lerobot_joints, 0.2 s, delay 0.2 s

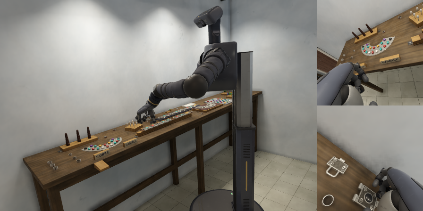R joints 25 45 -37 77 17 -61 68, 573 -440 10, 0 0 -100, 77 -64 0, 30, tips 16 16 107, 16 78 108, 7 44 74, -10 40 66, -21 39 60. L joints 55 66 -76 125 37 -60 58, 470 229 166, 0 0 -100, -98 20 0, 28, tips 16 -17 107, 17 -77 108, 6 -44 74, -10 -40 66, -21 -39 60. Torso joints 839. Base. Camera 228 1330 521, 14 -97 -22, -99 -13 -9
{"right_j1.pos": 25.3, "right_j2.pos": 44.9, "right_j3.pos": -37.4, "right_j4.pos": 77.0, "right_j5.pos": 16.6, "right_j6.pos": -60.7, "right_j7.pos": 67.6, "right_grip.pos": 31, "right_thumb_x.pos": 15.7, "right_thumb_y.pos": 15.8, "right_thumb_z.pos": 106.9, "right_index_x.pos": 15.8, "right_index_y.pos": 78.5, "right_index_z.pos": 107.6, "right_middle_x.pos": 6.6, "right_middle_y.pos": 43.7, "right_middle_z.pos": 74.3, "right_ring_x.pos": -9.6, "right_ring_y.pos": 40.0, "right_ring_z.pos": 65.9, "right_little_x.pos": -21.5, "right_little_y.pos": 39.5, "right_little_z.pos": 59.7, "left_j1.pos": 54.8, "left_j2.pos": 66.1, "left_j3.pos": -76.0, "left_j4.pos": 125.5, "left_j5.pos": 37.2, "left_j6.pos": -60.0, "left_j7.pos": 58.0, "left_grip.pos": 30, "left_thumb_x.pos": 16.1, "left_thumb_y.pos": -16.8, "left_thumb_z.pos": 106.6, "left_index_x.pos": 16.6, "left_index_y.pos": -76.7, "left_index_z.pos": 108.1, "left_middle_x.pos": 6.3, "left_middle_y.pos": -43.5, "left_middle_z.pos": 74.0, "left_ring_x.pos": -9.9, "left_ring_y.pos": -40.4, "left_ring_z.pos": 66.0, "left_little_x.pos": -21.2, "left_little_y.pos": -38.9, "left_little_z.pos": 59.8, "t1.pos": 839.3, "forward.pos": 0.0, "left.pos": 0.0, "turn_left.pos": 0.0}

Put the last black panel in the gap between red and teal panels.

{"right_j1.pos": 25.1, "right_j2.pos": 43.5, "right_j3.pos": -37.7, "right_j4.pos": 74.1, "right_j5.pos": 15.5, "right_j6.pos": -58.5, "right_j7.pos": 67.8, "right_grip.pos": 26, "right_thumb_x.pos": 16.7, "right_thumb_y.pos": 19.8, "right_thumb_z.pos": 106.4, "right_index_x.pos": 16.8, "right_index_y.pos": 74.0, "right_index_z.pos": 107.6, "right_middle_x.pos": 6.6, "right_middle_y.pos": 43.4, "right_middle_z.pos": 74.0, "right_ring_x.pos": -9.6, "right_ring_y.pos": 39.9, "right_ring_z.pos": 65.9, "right_little_x.pos": -21.3, "right_little_y.pos": 39.5, "right_little_z.pos": 59.8, "left_j1.pos": 54.8, "left_j2.pos": 66.0, "left_j3.pos": -76.0, "left_j4.pos": 125.4, "left_j5.pos": 37.2, "left_j6.pos": -60.0, "left_j7.pos": 58.0, "left_grip.pos": 29, "left_thumb_x.pos": 16.0, "left_thumb_y.pos": -16.5, "left_thumb_z.pos": 106.5, "left_index_x.pos": 16.6, "left_index_y.pos": -76.8, "left_index_z.pos": 108.1, "left_middle_x.pos": 6.3, "left_middle_y.pos": -44.0, "left_middle_z.pos": 74.3, "left_ring_x.pos": -10.0, "left_ring_y.pos": -40.4, "left_ring_z.pos": 66.0, "left_little_x.pos": -20.9, "left_little_y.pos": -38.9, "left_little_z.pos": 60.0, "t1.pos": 839.3, "forward.pos": 0.0, "left.pos": 0.0, "turn_left.pos": 0.0}
